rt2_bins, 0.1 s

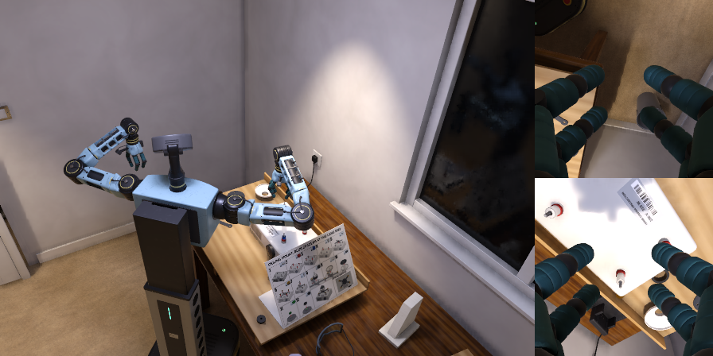R 334 -363 396, 0 0 -100, -12 99 0, 41, tips 19 -29 131, 19 28 131, -19 28 131, -19 -28 131. L 330 371 400, 0 0 -100, 49 87 0, 28, tips 19 22 131, 19 -22 131, -19 -21 131, -19 21 131. Base. Camera -1129 -682 1607, 77 20 -60, 27 -96 3

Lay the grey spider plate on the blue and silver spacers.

0 131 144 120 128 128 129 123 128 128 128 128 128 128 128 128 128 128 128 128 128 128 128 128 128 128 191 128 128 128 128 128 128 128 128 128 128 128 128 128 128 128
